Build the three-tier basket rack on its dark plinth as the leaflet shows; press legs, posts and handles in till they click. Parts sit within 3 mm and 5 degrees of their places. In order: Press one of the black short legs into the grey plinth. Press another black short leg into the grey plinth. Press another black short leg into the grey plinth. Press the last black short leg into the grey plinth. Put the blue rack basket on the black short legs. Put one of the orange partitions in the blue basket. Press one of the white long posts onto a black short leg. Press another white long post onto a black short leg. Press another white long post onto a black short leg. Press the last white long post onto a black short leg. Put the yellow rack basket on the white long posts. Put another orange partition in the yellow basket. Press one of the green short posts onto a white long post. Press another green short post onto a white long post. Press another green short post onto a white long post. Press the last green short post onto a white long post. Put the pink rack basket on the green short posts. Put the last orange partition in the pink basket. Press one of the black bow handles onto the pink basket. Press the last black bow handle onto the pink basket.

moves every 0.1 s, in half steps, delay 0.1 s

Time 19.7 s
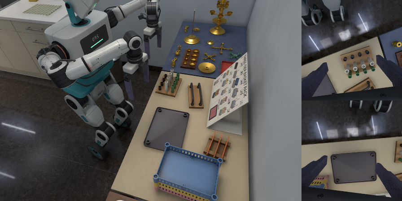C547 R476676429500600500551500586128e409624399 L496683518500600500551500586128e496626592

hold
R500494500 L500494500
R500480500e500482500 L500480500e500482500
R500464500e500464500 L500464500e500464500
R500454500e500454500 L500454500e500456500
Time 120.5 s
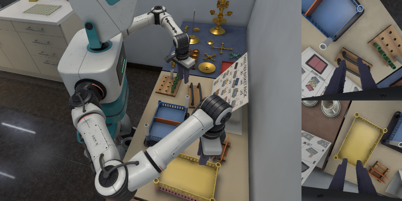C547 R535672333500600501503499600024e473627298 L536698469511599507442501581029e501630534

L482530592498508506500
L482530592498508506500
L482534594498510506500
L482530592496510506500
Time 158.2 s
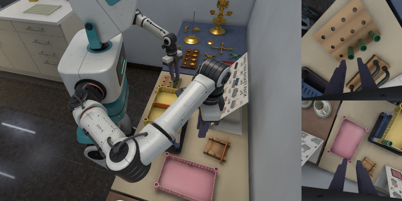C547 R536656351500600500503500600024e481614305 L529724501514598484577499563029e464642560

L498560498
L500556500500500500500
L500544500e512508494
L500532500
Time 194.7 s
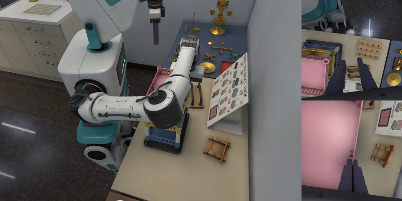C547 R528672406500600500595500469002e502606336 L500641479500600500504500600030e481603546

R500510500
R500510500
R500510500
R500510500
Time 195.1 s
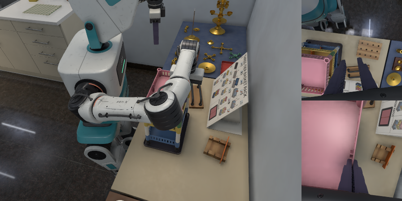C547 R529674406500600500595500469002e503607336 L500641479500600500504500600030e481603546

R500508500
hold
hold
R500500500
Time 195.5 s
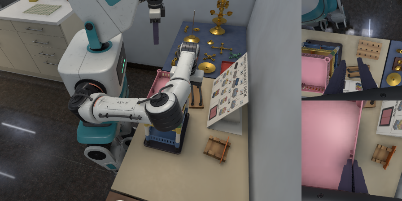C547 R529676406500600500595500469002e503608335 L500641479500600500504500600030e481604546

R500502500
hold
R500502500
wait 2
R500478500
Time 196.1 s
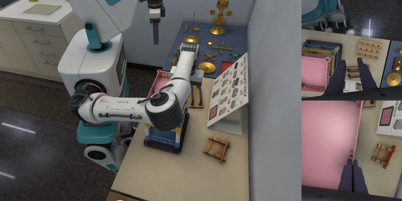C547 R529676406500600499595500469002e503608336 L500641479500600500504500600030e481603546

R500456500
R500446500
R498452502
R498470502e494480506
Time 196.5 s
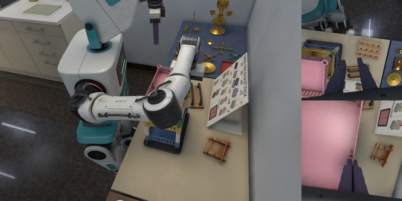C547 R529668406500600500595500469002e502605336 L500641479500600500504500600030e481604546

hold
R500498500
hold
R500502500
R500510500
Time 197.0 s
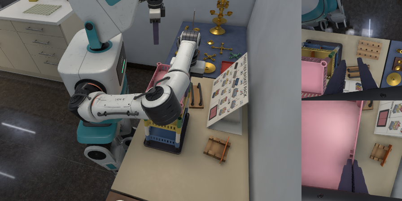C547 R529665406500600500595500469002e501602336 L500641479500600500504500600030e481603546

R500522500
R500526500500498500500
R500522500
R500512500
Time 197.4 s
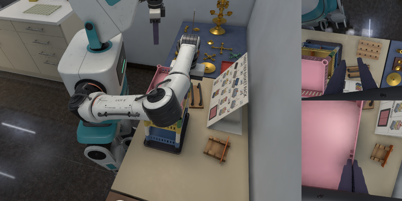C547 R529670406500600500595500470002e502604336 L500641479500600500504500600030e481603546

hold
hold
hold
R500502500
R500506500
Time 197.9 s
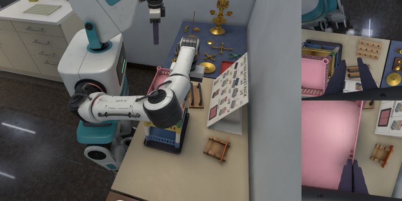C547 R529671406500600500595500470002e502605336 L500641479500600500504500600030e481603546

R498510500
R498510500
R500510500
R500510500
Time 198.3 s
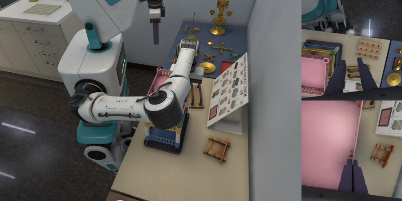C547 R529673406500600500595500470002e502606336 L500641479500600500504500600030e481603546

R500510500
R500510500
R500506500
hold
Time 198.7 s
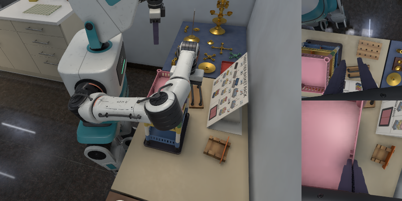C547 R529676406500600500595500470002e503607336 L500641479500600500504500600030e481603546

hold
R500502500
R500504500
hold
hold
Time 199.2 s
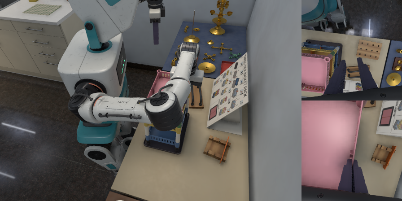C547 R529676406500600499595500470002e503607336 L500641479500600500504500600030e481603546

hold
R500502500500500500525
hold
hold
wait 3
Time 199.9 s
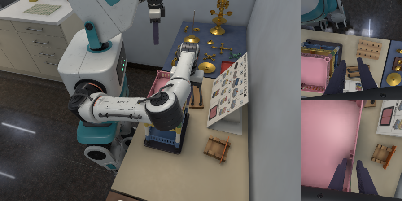C547 R529677406500600499595500470027e503607336 L500642479500600500504500600030e481603546

R500488500
R500470500
R500456500
R500450502
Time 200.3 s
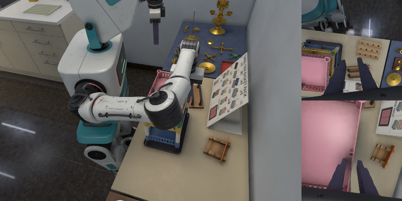C547 R529672406500600499595500470027e503606336 L500641479500600500504500600030e481603546

R510456496502500500496
R530468486506504498500
R550496478508506498500
R562538472508506498500
